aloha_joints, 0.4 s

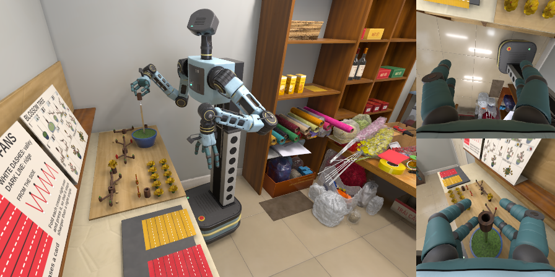R joints -6 18 34 139 82 -94 56, 397 -229 376, 55 71 -44, 79 -62 0, 46, tips 19 -31 131, 19 31 131, -19 21 130, -19 -20 130. L joints -38 43 39 139 59 -110 102, 259 398 215, 0 0 -100, 0 -100 0, 112, tips 19 66 131, 19 -66 131, -19 -66 131, -19 66 131. Torso joints 781. Base. Camera 659 1116 751, -44 -77 -47, -87 48 2
[-0.670, 0.744, 0.689, 2.419, 1.027, -1.918, 1.783, 1.00, 0.019, 0.066, 0.131, 0.019, -0.066, 0.131, -0.019, -0.066, 0.131, -0.019, 0.066, 0.131, -0.105, 0.320, 0.586, 2.433, 1.437, -1.634, 0.984, 0.41, 0.019, -0.031, 0.131, 0.019, 0.031, 0.131, -0.019, 0.021, 0.130, -0.019, -0.020, 0.130, 0.781, 0.000, 0.000, 0.000]

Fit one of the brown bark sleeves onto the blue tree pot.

[-0.670, 0.743, 0.689, 2.419, 1.026, -1.917, 1.783, 1.00, 0.019, 0.066, 0.131, 0.019, -0.066, 0.131, -0.019, -0.066, 0.131, -0.019, 0.066, 0.131, -0.105, 0.321, 0.581, 2.427, 1.439, -1.634, 0.976, 0.41, 0.019, -0.031, 0.131, 0.019, 0.031, 0.131, -0.019, 0.004, 0.124, -0.019, -0.004, 0.124, 0.781, 0.000, 0.000, 0.000]
